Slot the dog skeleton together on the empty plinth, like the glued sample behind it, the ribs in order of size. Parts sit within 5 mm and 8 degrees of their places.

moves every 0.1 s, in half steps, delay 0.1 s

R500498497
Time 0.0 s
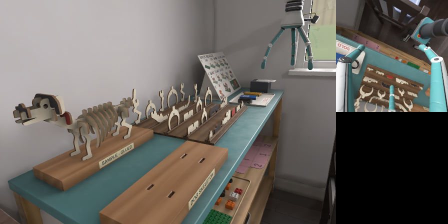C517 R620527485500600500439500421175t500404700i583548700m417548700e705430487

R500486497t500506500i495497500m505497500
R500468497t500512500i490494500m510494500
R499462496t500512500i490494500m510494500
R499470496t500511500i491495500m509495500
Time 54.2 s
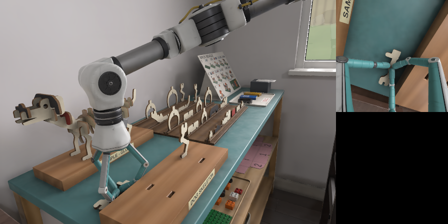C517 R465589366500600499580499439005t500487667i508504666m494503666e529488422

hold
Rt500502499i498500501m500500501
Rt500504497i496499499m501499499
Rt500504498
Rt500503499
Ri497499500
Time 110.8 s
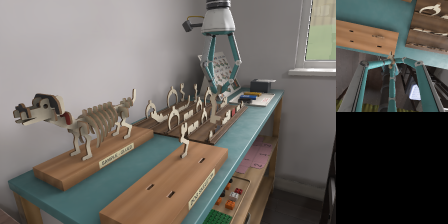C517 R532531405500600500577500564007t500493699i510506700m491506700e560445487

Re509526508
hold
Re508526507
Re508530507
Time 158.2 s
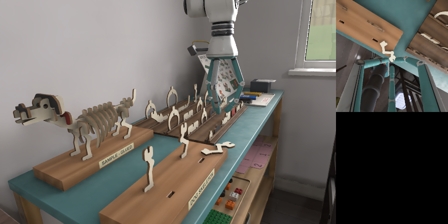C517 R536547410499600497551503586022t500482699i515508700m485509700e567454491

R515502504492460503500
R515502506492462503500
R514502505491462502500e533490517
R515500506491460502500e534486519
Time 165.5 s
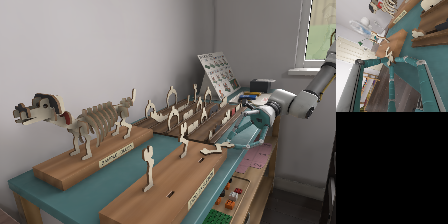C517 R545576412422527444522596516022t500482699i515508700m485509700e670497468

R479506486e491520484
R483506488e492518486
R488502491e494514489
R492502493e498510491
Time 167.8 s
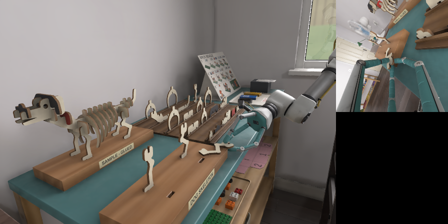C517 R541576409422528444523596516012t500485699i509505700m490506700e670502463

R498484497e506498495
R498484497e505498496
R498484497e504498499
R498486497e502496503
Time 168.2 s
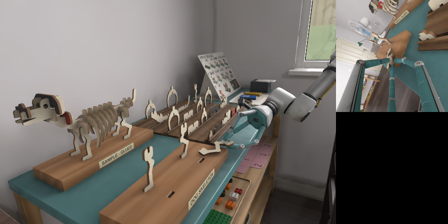C517 R541574409422528444523596516012t500485699i509505700m490506700e671502462

Re501498504
R499494498
hold
hold
R499498498
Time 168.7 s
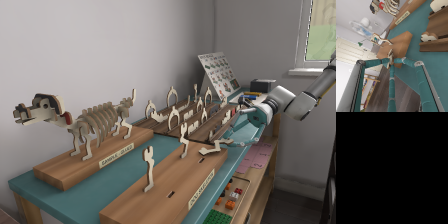C517 R541573409422528444523596516012t500485699i509505700m490506700e671502462

hold
Rt500511499
hold
Rt500509499
Rt500511498i500498499m501497499
Rt500515497i500496499m501495499
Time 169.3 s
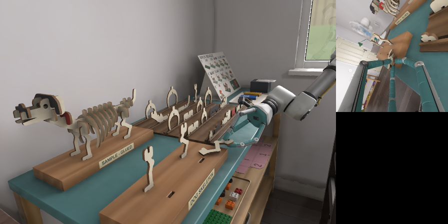C517 R541573409422528444523596516009t500492700i509507700m490508700e671502462

Rt500517496i500493498m501492499
Rt500517494i499490498m502489498
Rt500517492i499486497m502485497
Rt500515492i498482496m503482496
hold
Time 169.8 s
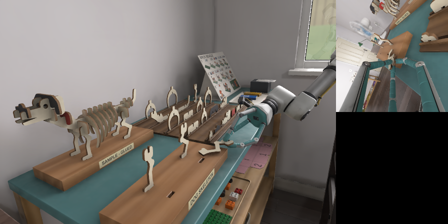C517 R541573409422528444523596516008t500496700i510509700m490509700e671502462

hold
hold
R512490506
R525482516
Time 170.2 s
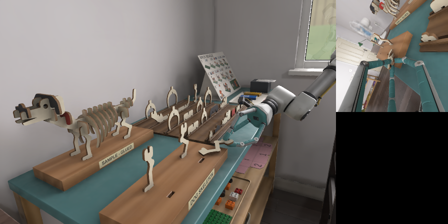C517 R541573409422528444523596516007t500492700i510505699m490506700e671502462

R535476523
R539474525
R541472527
R539472525
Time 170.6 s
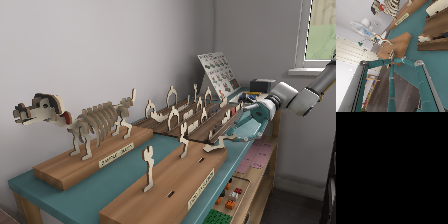C517 R546570412422528444523596516007t500492700i510505699m491505700e675497463

R539472525
R538474524
R528480517e522474499
Re513486498
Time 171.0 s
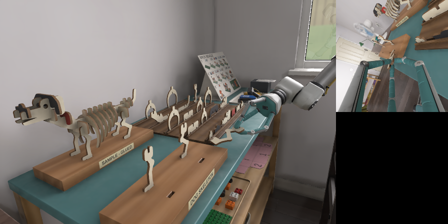C517 R552566417422528444523596516007t500492700i510505699m491505700e680490465

hold
R500498500
hold
hold
R497496500502488499500
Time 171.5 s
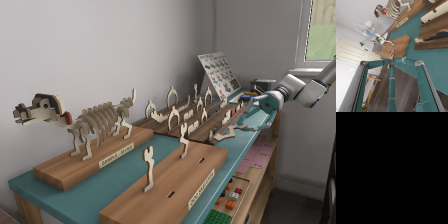C517 R554564418422528444523596516007t500492700i510505699m491505700e682489464

R497492502506474498500
R494490505508464497500
R492490506510460497500
R491490504510458497500
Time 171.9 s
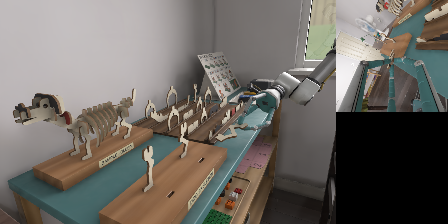C517 R554564418428530437521596521007t500492700i510505699m491505700e677486472

R491488502510458497500
R491488502510458497500
R493488500512458496500
R493488500512458496500
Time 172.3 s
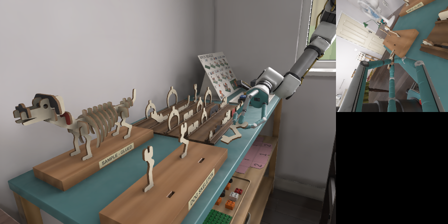C517 R554563418444534425517594530007t500492700i510505699m491505700e662480487

R493490500512458496500
R491488502510458497500
R491488502510458497500
R493488500510460497500
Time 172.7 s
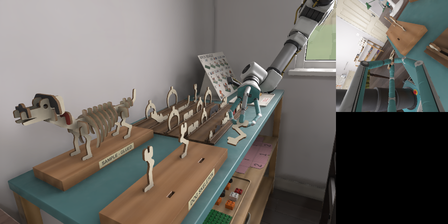C517 R554561418463540416510591539007t500492700i510505699m491505700e647473497

R493488500510460497500
R493488500512458496500
R493488500512458496500
R493488500512458496500
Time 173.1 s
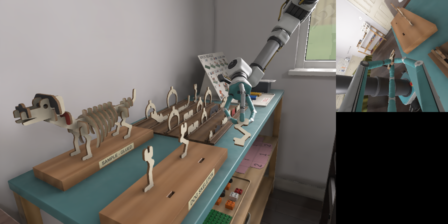C517 R554560418483545412502589545007t500492700i510505699m491505700e633470501

R494488499510458497500
R493488498510458497500
R493488498510458497500
R492488496512458496500
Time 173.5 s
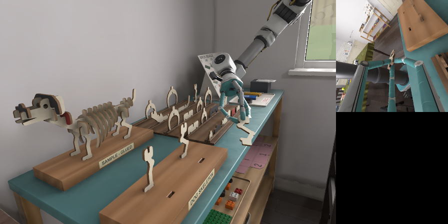C517 R554559418504550414492586550007t500492700i510505699m491505700e624473502

R494488495512460496500
R494488495512460496500
R495488494513460498500
R494482495520470503500
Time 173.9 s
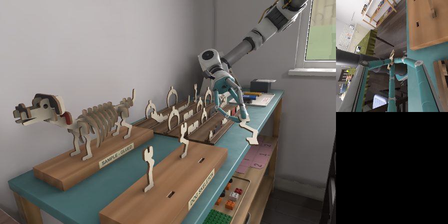C517 R554558418523555420483584552007t500492700i510505699m491505700e615478499

R491476492526484508500
R493472490532494513500
R492470489536498515500
R492470489538500517500
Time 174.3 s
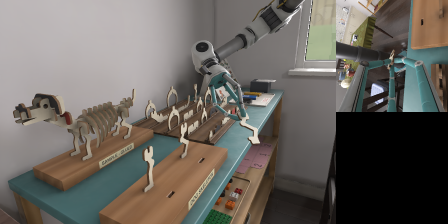C517 R554556418531565431473576559007t500492700i510505699m491505700e609478499

R490470487538500517500
R492470486538500517500
R492470486538500517500
R492472486538500517500
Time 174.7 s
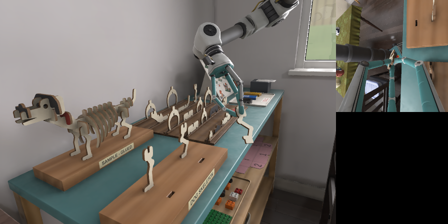C517 R552552417525580446467559573007t500492700i510505699m491505700e607472501

R492472486536500515500
R492472486536500515500
R492472486536500515500
R492474486538500517500
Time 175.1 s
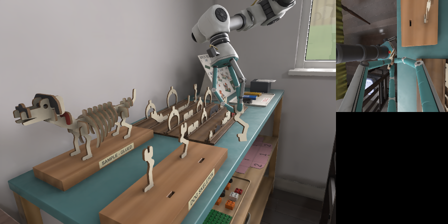C517 R550549417517592463462540583007t500492700i510505699m491505700e604471501

R492476486536502515500
R492480489528514511500
R491486492519526506500
R494492495511536502500
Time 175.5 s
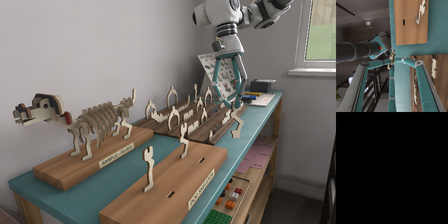C517 R548546416508598481461520590007t500492700i510505699m491505700e597475498

R495494494509540498500
R495496494507542500500
R495496494507544500500
R495496494506544498500
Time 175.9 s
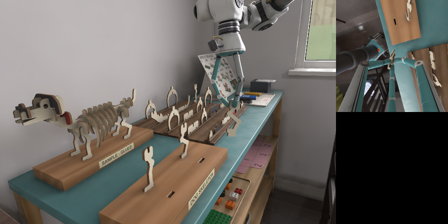C517 R546545416505599486481515597007t500492700i510505699m491505700e595477497

R495494494506544498500
R494494495506542498500
R492494493507542500500
R492496493507542500500
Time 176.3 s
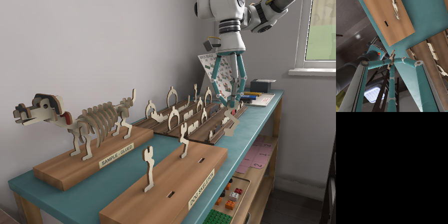C517 R545545416503599488505511599007t500492700i510505699m491505700e594478496

R495496494507542500500
R495496494506544498500
R495496494506544498500
R494496492504544499500
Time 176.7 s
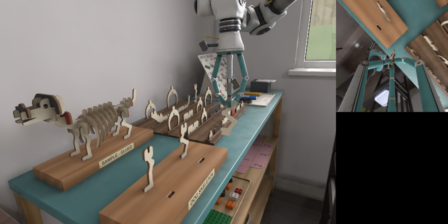C517 R543545415501600492527508596007t500492700i510505699m491505700e592481494

R495496494507542500500
R494496495507542500500
R492496493507542500500
R492496493506544498500
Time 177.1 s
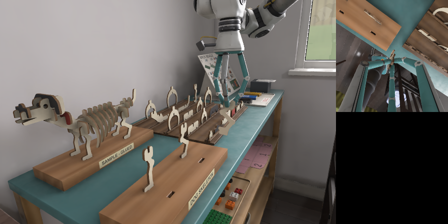C517 R542544415500600495549505587007t500492700i510505699m491505700e590483492

R494496492506544498500
R494494492506544498500
R495494494507540500500
R496496495504530499500
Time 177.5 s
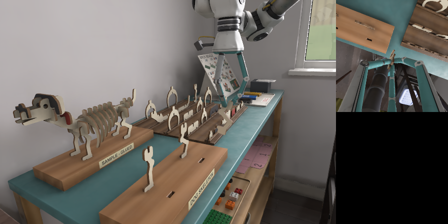C517 R541544414500600498569501573007t500492700i510505699m491505700e588487489

hold
hold
hold
hold
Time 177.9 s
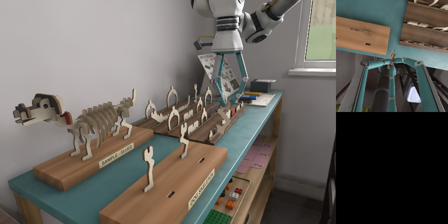C517 R540544414500600500578500563007t500492700i510505699m491505700e586488487

hold
hold
hold
R505496496
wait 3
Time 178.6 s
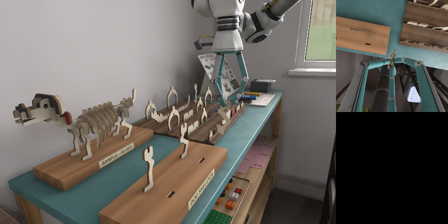C517 R540544414500600500578500563007t500492700i510505699m491505700e586488487

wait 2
R499496496e502488509
R497494492501498502500e496482511
R494490489500496503500e490474510
R495488486500494503500e484468512
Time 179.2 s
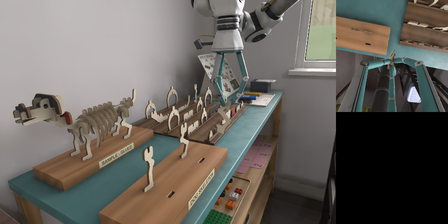C517 R540543414500600500577500563007t500492700i510505699m491505700e586487488

R494484485498492501500e478458514
R494482485498492501500e472448516
R491478484498492501500e470442517
R490478487498492501500e470436517
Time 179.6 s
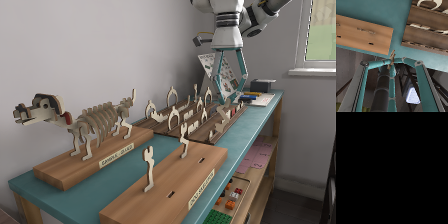C517 R539541412499600500575501566007t500492700i510505699m491505700e581482489

R491476492500494500500e470426520
R493476498e473420521
R495476504e480418520
R498476507e487418520
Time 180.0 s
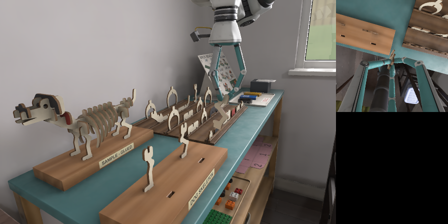C517 R537538411499600499573501569007t500492700i510505699m491505700e575472491

R498478511502502499500e493422520
R500478513502504499500e495424516
R499480516500506497500e500426517
R499480516499508498500e508432517
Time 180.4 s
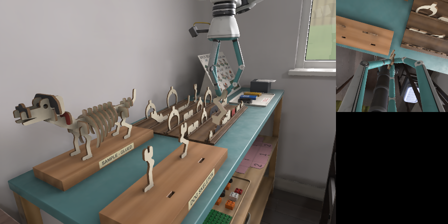C517 R536535413499600500573501568007t500492700i510505699m491505700e572460493

R501482514499508498500e511444514
R501484514500508500500e512450513
R503488510500506500500e513464510
R500490507500506500500e512472509
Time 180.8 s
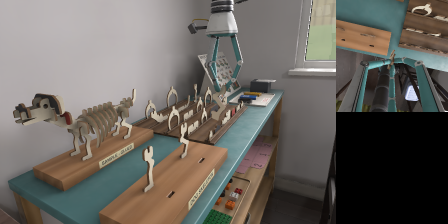C517 R536532416500600500576500565007t500492700i510505699m491505700e572450495

Re509484506
hold
R502496499
hold
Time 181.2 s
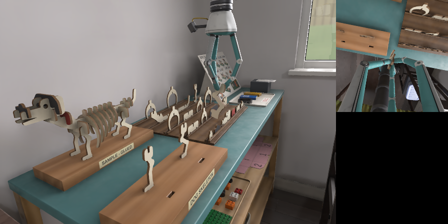C517 R536531416500600500577500563007t500492700i510505699m491505700e573446496

hold
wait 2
R503496498e508508504
Re509514506
Re510522507
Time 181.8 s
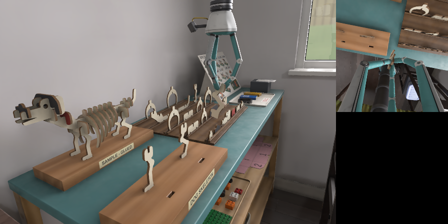C517 R536531417500600500577500563007t500492700i510505699m491505700e573446496

Re510526507
Re510530507
Re509532506
R500498497e508532504
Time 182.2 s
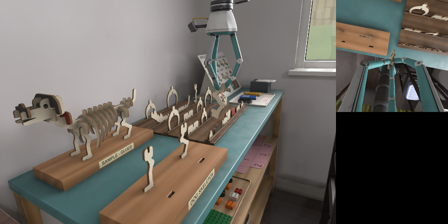C517 R536531417500600500578500563007t500492700i510505699m491505700e573450496

Re508528504
Re508522504
hold
hold
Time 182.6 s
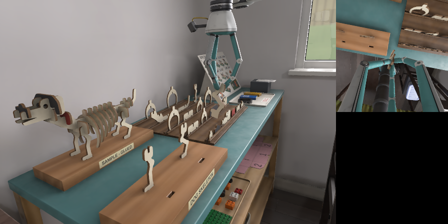C517 R536531417500600500577500563007t500492700i510505699m491505700e573455496

hold
hold
R500486493500496500500
R496474488502490499500
R491476482500478497500
